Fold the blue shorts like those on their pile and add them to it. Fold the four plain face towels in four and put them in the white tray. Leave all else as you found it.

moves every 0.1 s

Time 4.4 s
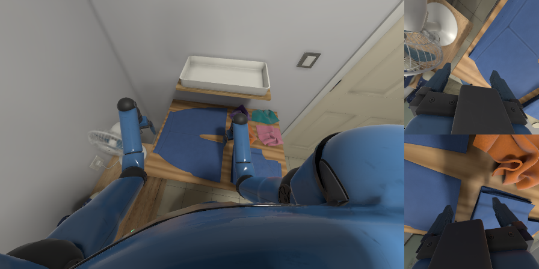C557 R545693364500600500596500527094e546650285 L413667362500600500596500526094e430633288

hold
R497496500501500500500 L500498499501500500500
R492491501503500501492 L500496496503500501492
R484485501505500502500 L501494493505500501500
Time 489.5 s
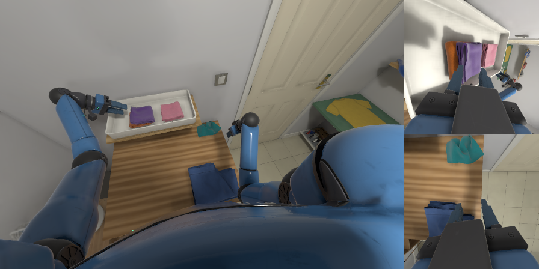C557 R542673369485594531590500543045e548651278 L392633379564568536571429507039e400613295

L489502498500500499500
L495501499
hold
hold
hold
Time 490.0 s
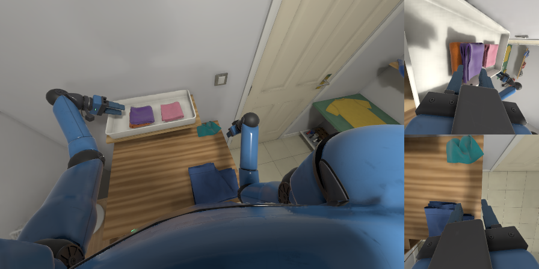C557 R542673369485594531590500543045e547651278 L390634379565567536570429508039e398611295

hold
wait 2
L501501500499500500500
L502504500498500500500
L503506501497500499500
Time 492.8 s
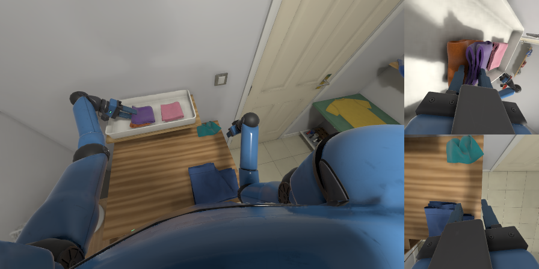C557 R542673369485594531590500543045e548651278 L400646382568569524567428518034e402608300

L500498500500500500491
L501498500
L501499500500500500494
hold
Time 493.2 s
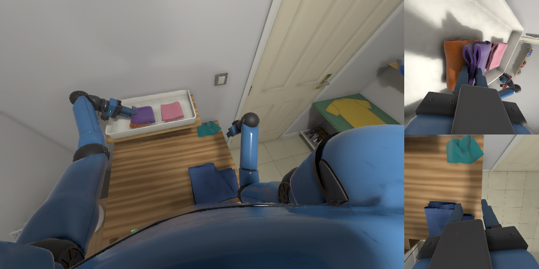C557 R542673369485594531590500543045e548651278 L400646382568569524567428518019e402608300

hold
hold
L500500499500500500495
hold
L500501499500500500493
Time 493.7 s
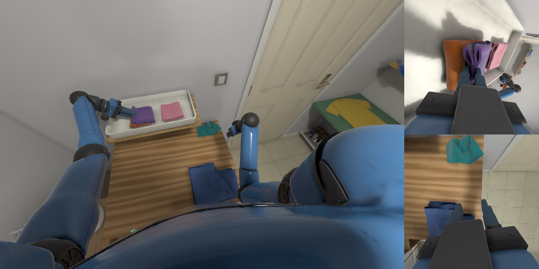C557 R542673369485594531590500543045e548651278 L400646382568569524567428518015e402609300

hold
L499501500
L499500500500500500496
L500499500500500500496
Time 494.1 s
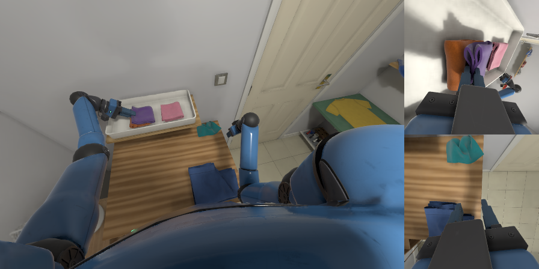C557 R542673369485594531590500543045e548651278 L400646382568569524567428518010e402608300

L500499500500500500492
hold
hold
hold
L501497500501500500500
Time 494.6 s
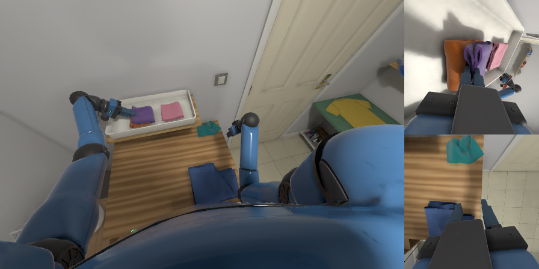C557 R542673369485594531590500543045e548651278 L400646382568570524567428518010e402608300

L501495500502500501500
L502492500502499502500
L502490500502499502500
L503488500502500502500
